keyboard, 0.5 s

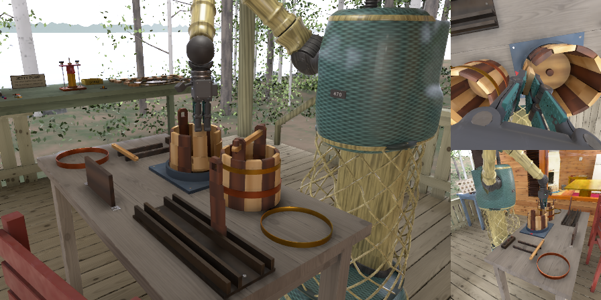R -72 294 1119, 1 100 -3, -23 3 97, 11. Base. Camera 1271, 0 32 95, 100 -1 0

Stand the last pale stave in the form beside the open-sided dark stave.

> a5 f31 w1 e4 x11
